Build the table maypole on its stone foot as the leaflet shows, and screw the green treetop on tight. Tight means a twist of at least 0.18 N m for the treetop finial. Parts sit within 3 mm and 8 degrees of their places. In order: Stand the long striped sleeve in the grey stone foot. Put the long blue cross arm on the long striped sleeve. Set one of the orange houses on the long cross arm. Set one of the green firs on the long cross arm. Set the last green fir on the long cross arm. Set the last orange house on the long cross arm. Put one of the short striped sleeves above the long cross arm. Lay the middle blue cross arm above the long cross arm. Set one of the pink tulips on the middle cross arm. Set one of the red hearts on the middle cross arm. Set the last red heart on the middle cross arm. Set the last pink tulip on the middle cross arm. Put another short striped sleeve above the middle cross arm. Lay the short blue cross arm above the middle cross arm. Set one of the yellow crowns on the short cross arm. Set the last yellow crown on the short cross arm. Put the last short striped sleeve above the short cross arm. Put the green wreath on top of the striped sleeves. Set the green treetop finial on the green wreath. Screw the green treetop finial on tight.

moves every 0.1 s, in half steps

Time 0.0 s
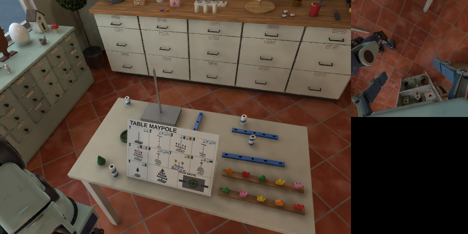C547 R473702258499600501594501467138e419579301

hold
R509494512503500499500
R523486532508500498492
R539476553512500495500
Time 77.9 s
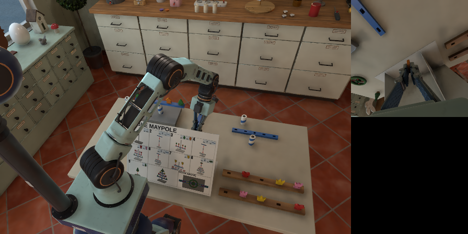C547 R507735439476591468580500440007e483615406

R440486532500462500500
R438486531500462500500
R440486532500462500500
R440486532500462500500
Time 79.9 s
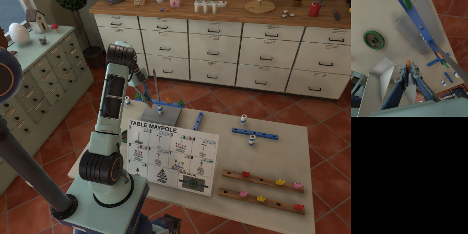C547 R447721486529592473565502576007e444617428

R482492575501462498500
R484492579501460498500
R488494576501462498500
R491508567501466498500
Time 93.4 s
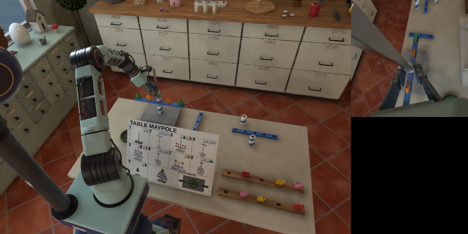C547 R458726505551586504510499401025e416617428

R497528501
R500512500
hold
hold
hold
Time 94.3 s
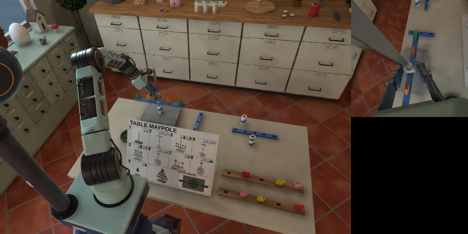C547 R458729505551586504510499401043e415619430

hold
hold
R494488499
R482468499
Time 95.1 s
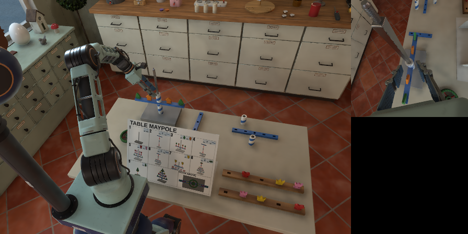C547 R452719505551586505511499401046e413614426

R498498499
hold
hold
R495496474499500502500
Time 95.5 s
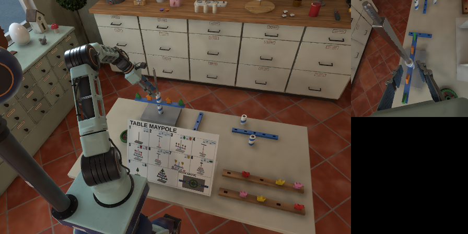C547 R452719504551586505510499401046e413614425

R494496443
R512496419501500503500
R535504412501502503500
R567512425498504503500
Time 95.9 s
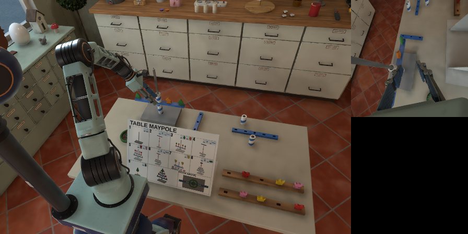C547 R457719487549587505510500400046e413603416

R587520447499506502500
R600524464499508502500e545496506
R602524469497508501497e550504513
R606524474498508499500
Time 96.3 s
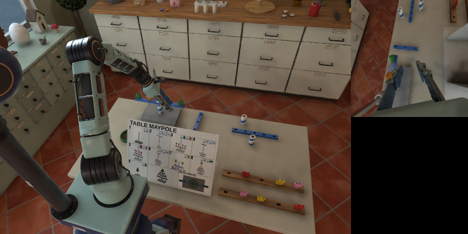C547 R478724478549587501505499400043e423601417

R605526478501506498500
R604526480501508498500
R607526479500508500500
R605524483501508498500
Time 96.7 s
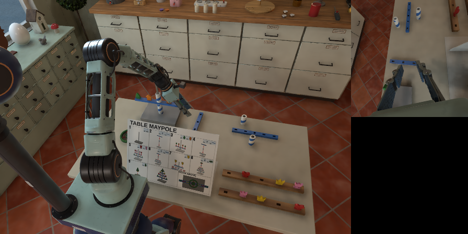C547 R499729475549587499499499400043e433606421

R603524482501508498500
R604526484501508498500
R608528482501510498500
R605526483501510498500
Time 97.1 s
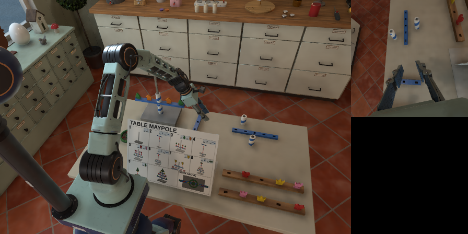C547 R524736470549587495491499400043e446613425

R605524483501510498500e572540507
R605526483499510497500e574544504
R606528481501510498500e572548503
R605528483501508498500e570552499
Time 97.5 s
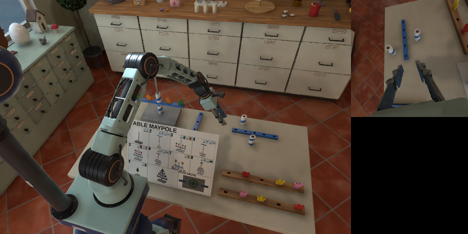C547 R547742466549587490483499401043e462623426

R605528483501510498500
R604530484501510498500
R603532486501510498500
R604536484501508498500
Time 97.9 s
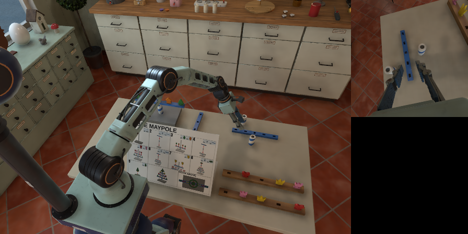C547 R570749463548586486475498403043e478638425

R599538486501508498500
R580532489501506498500
R558524492502504497500
R532512498502502497500
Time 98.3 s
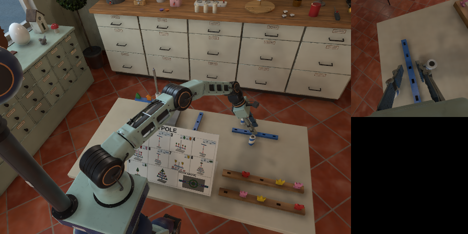C547 R586755460548586484471499404043e490656420

hold
hold
hold
hold
R500500500
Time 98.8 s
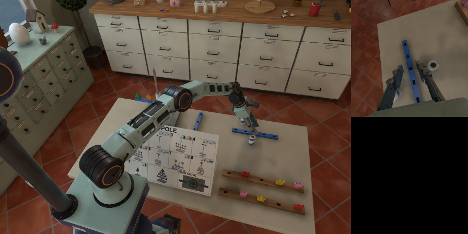C547 R586755460549586484471499404043e490657420

R500508500
R500524500
R500536500
R500538500
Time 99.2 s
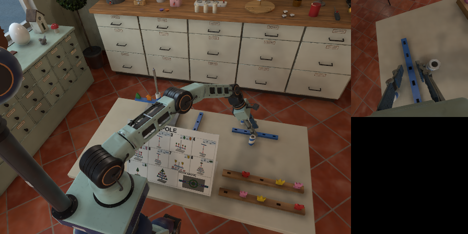C547 R586760460549586484471499404043e491661420

R501526503
R499514502
R500502500
hold
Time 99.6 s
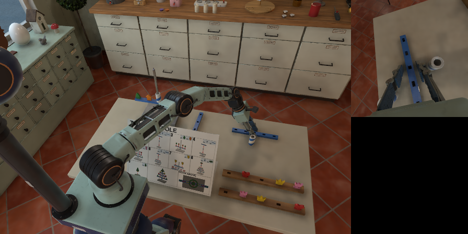C547 R586763460549586484471499404043e491665420

hold
R500500500500500500460
R500500500500500500460
R500500500500500500460
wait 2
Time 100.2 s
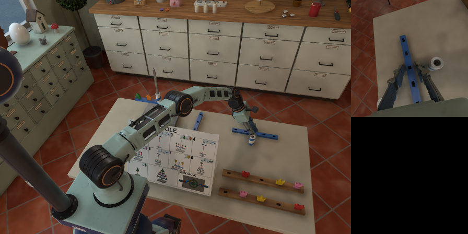C547 R586763460549586484471499404032e491665420

R500500500500500500462
hold
hold
R499488502
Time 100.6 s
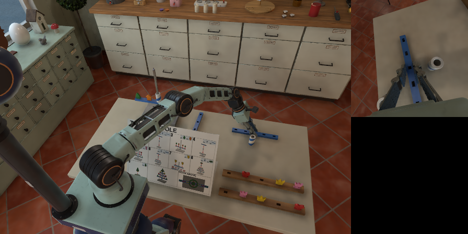C547 R586763460549586484471499404021e491665420

R496466502
R482442508
R455430513
R432428521
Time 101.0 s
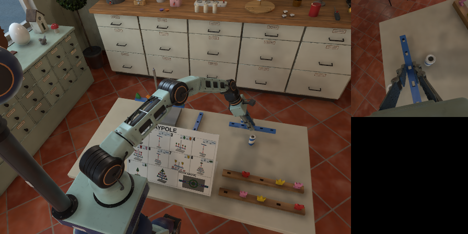C547 R580750463549586485471500404021e487651422

R420432523
R412436523
R412438520498500503500e444424504
R409438521e444428500
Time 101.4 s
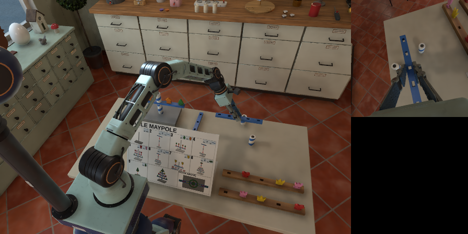C547 R561736467549586486472500404021e473632425

R409440521e443436499
R408442523e442442496
R408440523e441446493
R409440521499500502500
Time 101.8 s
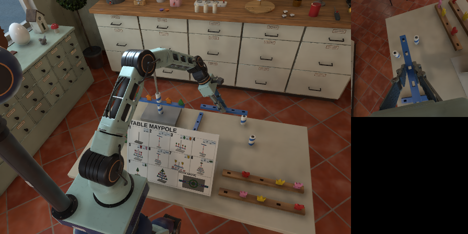C547 R544725472549586485472500404021e460619424

R409440521
R409442521499500502500
R411444522
R408442523
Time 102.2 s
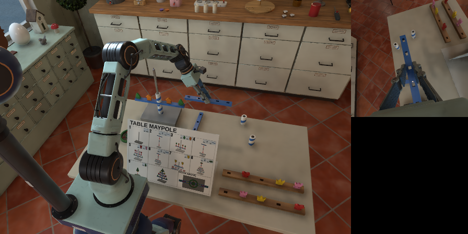C547 R524712476549586486473500404021e448609421

R408442523499500502500
R411442522
R411442522499500502500
R407440524
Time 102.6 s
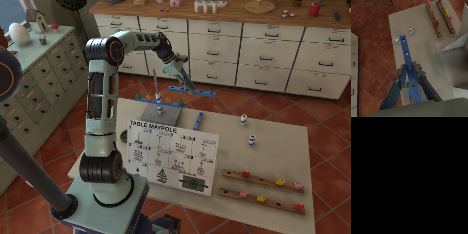C547 R502697482548587486473500404021e438602417

R410444524
R407444524
R409444525498500499500
R409444528
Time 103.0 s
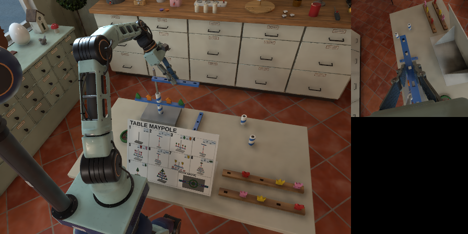C547 R482685487549586486473499404021e430599415

R409446533
R411450538
R414456545499502497500
R422464547
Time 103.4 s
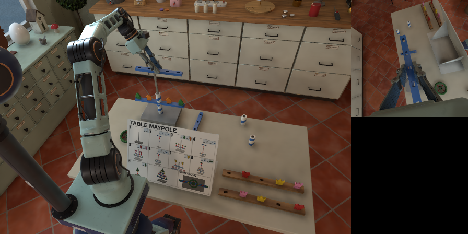C547 R463674496549586485472499404021e422603418

R440478539
R463488527
R487496511
hold
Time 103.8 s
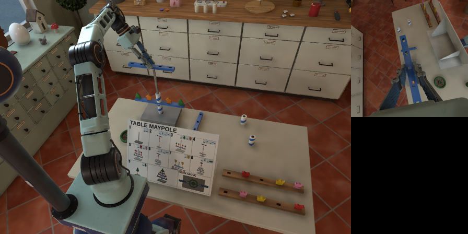C547 R456672501550586485472499404021e419609423

hold
hold
R504506516
R509512528498502499500
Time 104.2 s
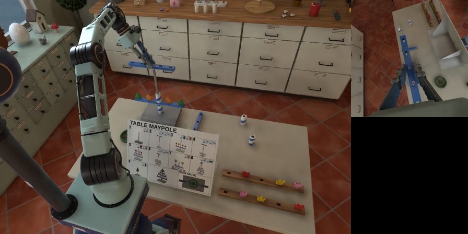C547 R456672503549586485472499404021e420610424

R510520527
R508524518
R502522508
R500522504
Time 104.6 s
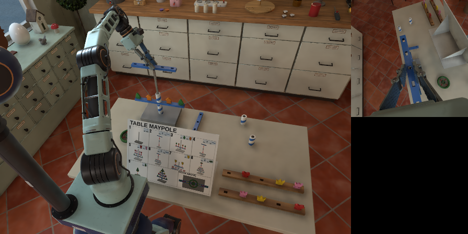C547 R458677506550585484471499404021e421617429

R500522500
R500518500
R500508500
R500504500
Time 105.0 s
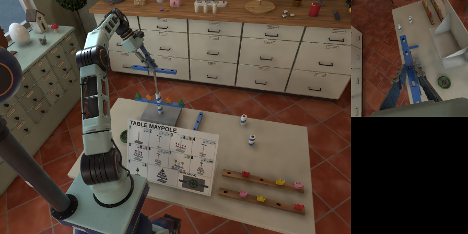C547 R458680506550585484471498404021e421617429

hold
hold
R500528500
R500556500
R499582502
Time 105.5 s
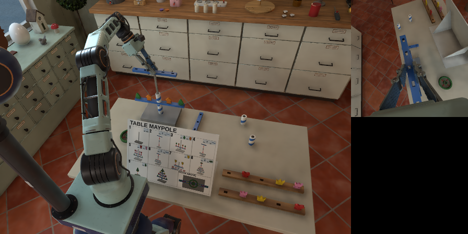C547 R458686506550585484471499404021e420618430

R500594500e503516511
R500598500
R502598501
R500586500
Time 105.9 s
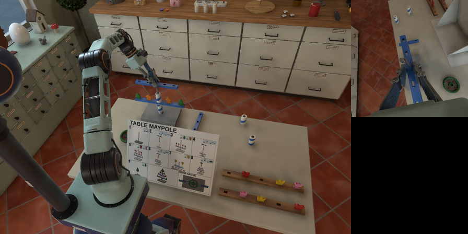C547 R458705506550585483471498404021e420623433

R500570500
R500548500
R500528500
R500512500
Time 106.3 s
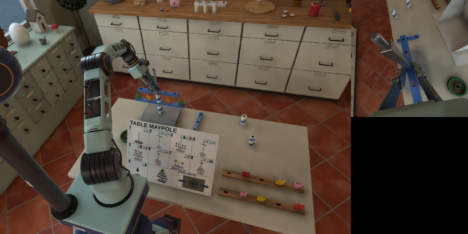C547 R458719506550585484471499404021e419627435

hold
hold
R500502500499500502518
hold
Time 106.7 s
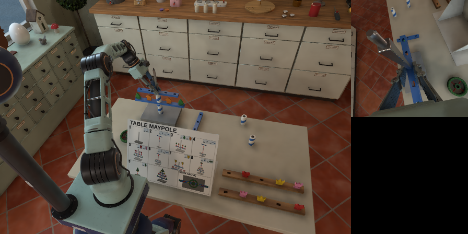C547 R458719506549586484471498404023e419627435

hold
hold
hold
hold
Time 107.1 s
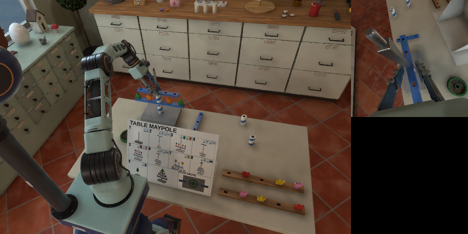C547 R458719506549586484471498404040e420627435

R494488503
R483468506
R475456506
R474456508
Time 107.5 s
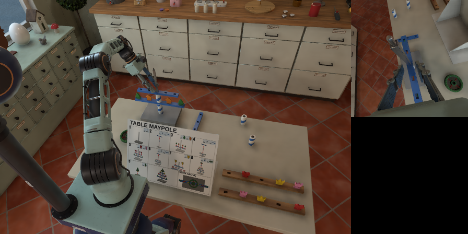C547 R454712507549586484471498404040e418626434

R481468505
R492486502
hold
hold
hold
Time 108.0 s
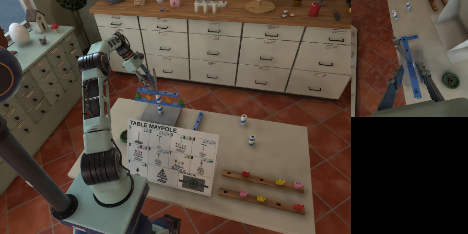C547 R452709508549586484471498404040e418626434

hold
R499476502503502506500
R504454500507504516500
R539450485507504520500
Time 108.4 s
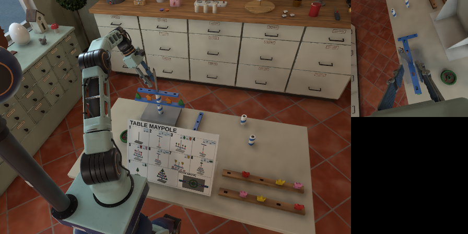C547 R453703508543589486470499405040e420622432

R574464469507504520500
R592480457506504517500
R591490451504502516500
R588502445504500516500
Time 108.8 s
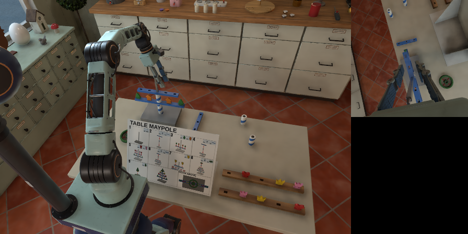C547 R472699498530595489468499405040e432609424

R586512437505500515497
R580518431505500515500
R575520431504500514500
R574522430504500514500
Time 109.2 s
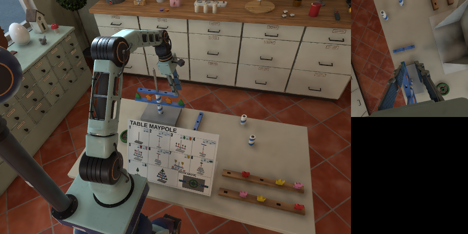C547 R489703483519598492468499405037e443600414

R574526425504500514500
R570528423504498514500
R567526425504498514500
R569528425504500514500e557494462
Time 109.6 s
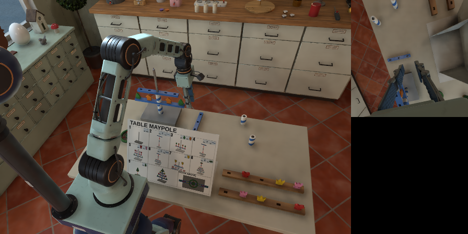C547 R504709466509600496469499405037e454597406

R569526425504500514500
R569528425504498514500
R567528425505498512497
R567530425505498512500
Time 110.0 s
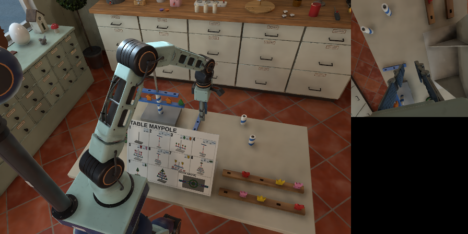C547 R519715450498600500470499405034e466597399

R566528423504498514500
R566530423504500514500
R564530422505500512500
R562530418504498514500
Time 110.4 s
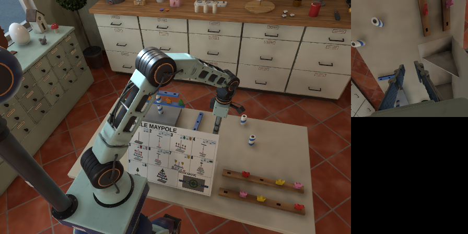C547 R533722433488599503471499404034e479601392

R560530417504498514500
R552532415504500514500
R547532412505500512500
R540532408503500511500
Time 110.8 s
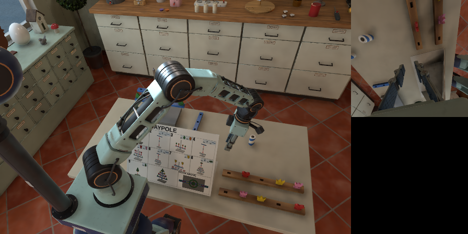C547 R543728416479598506472500404034e492609383

R535532405502500513500
R531534403504502514500
R529534403505502512500
R525536401503500511500e542540444
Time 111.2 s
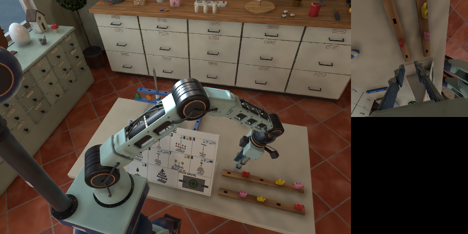C547 R550735395469595509471500404034e502617373

R523538402503500511500
R523542405503500511500
R521548413502500508500
R513558443501500505500
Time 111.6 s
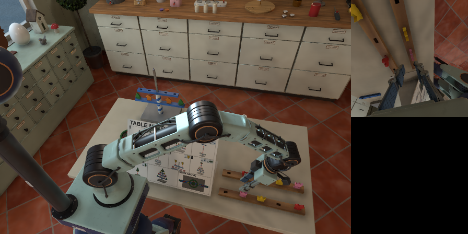C547 R555744375461592511471500404034e511628362

R505564471
R503560490
R502548497
R500526500
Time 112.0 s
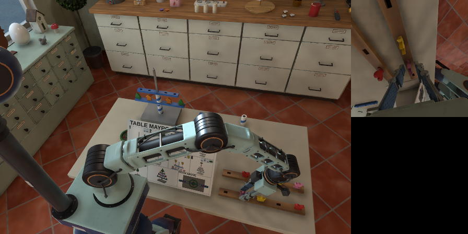C547 R556758371460591512471500404034e515638360

hold
R500500500
hold
R500500500500502500466
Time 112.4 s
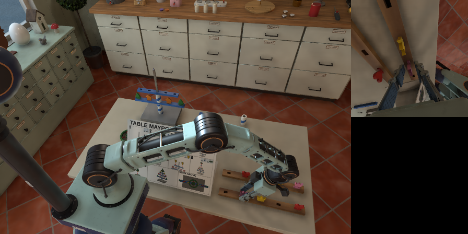C547 R556758371461591512471500404034e515638360

hold
hold
hold
hold
